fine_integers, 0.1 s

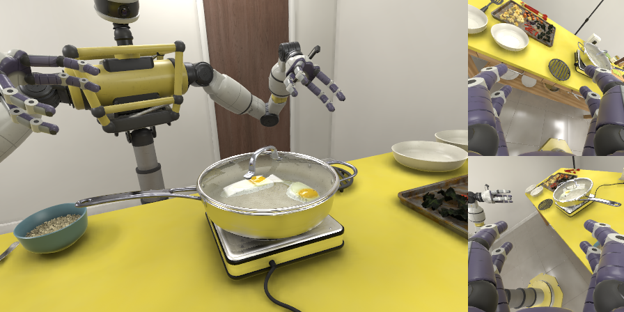R 503 -252 322, 46 78 -42, 69 -61 -38, 183, tips 29 -105 235, 29 104 235, -29 104 235, -29 -104 235. L 627 573 224, 80 -31 -51, -9 -91 41, 183, tips 29 105 235, 29 -104 235, -29 -104 235, -29 104 235. Camera 1345 -253 373, -81 47 -34, 53 84 -9
50310,-25163,32198,-20716,-6489,-10293,18285,2946,-10450,23484,2948,10395,23503,-2948,10394,23503,-2948,-10396,23502,62699,57263,22399,24121,1498,12503,18338,2948,10453,23472,2948,-10445,23478,-2948,-10446,23478,-2948,10433,23482

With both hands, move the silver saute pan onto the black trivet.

52181,-24560,31985,-21478,-6962,-10475,16894,2946,-9950,23484,2948,9295,23503,-2948,9294,23503,-2948,-9296,23502,64430,55266,22727,23546,3468,10815,16914,2948,9953,23472,2948,-9345,23478,-2948,-9346,23478,-2948,9333,23482
